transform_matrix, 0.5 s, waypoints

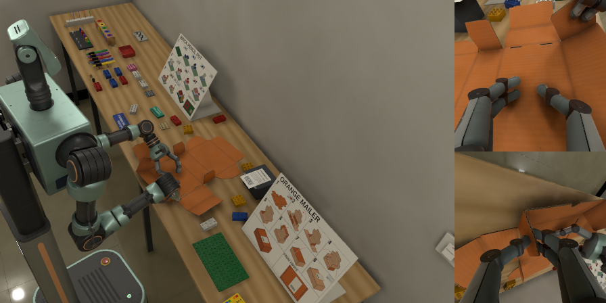R 413 -116 824, 34 43 -84, -16 90 39, 0, tips 0 -7 144, 12 7 146, -12 9 147. L 500 10 781, 12 -74 -66, -98 -1 -18, 26, tips 0 19 144, 12 -24 146, -12 -24 145. Base. Camera -194 -1079 2158, 49 53 -69, 77 -63 6
right matrix: -0.925 -0.161 0.343 0.413 0.001 0.905 0.426 -0.116 -0.379 0.395 -0.837 0.824; gripper: 0.000; thumb: 0.000 -0.007 0.144; index: 0.012 0.007 0.146; middle: -0.012 0.009 0.147
left matrix: -0.127 -0.984 0.124 0.500 -0.674 -0.007 -0.739 0.010 0.728 -0.177 -0.662 0.781; gripper: 0.026; thumb: 0.000 0.019 0.144; index: 0.012 -0.024 0.146; middle: -0.012 -0.024 0.145
base: 0.000 0.000 0.000

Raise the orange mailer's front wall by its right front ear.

right matrix: -0.994 0.050 -0.101 0.456 0.002 0.905 0.425 -0.116 0.113 0.422 -0.899 0.818; thumb: 0.000 0.006 0.138; index: 0.012 -0.003 0.142; middle: -0.012 -0.004 0.141
left matrix: -0.102 -0.990 0.098 0.494 -0.683 -0.002 -0.731 0.011 0.724 -0.141 -0.676 0.766; gripper: 0.044; thumb: 0.000 0.034 0.147; index: 0.012 -0.025 0.147; middle: -0.012 -0.029 0.149
base: 0.000 -0.001 0.000
